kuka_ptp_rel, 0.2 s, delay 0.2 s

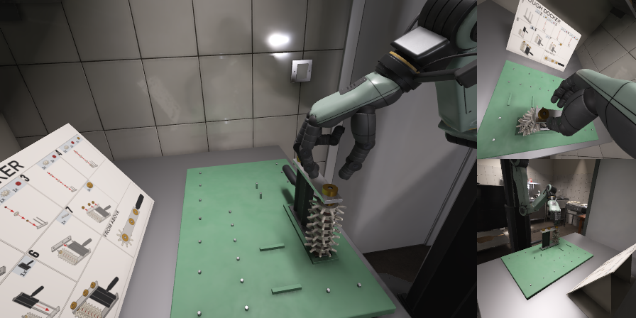R joints -29 -1 133 -28 -104 34, 475 131 215, 0 0 -100, 95 -32 0, 33, tips 19 30 148, 31 82 150, 9 82 149, -13 48 79. Torso joints 816. Base. Camera 631 481 422, 2 -89 -46, -100 0 -4

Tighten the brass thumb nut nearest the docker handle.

PTP_REL {A1 7.73, A2 -1.06, A3 1.05, A4 9.09, A5 2.78, A6 -11.00}
GRIP(32.4)
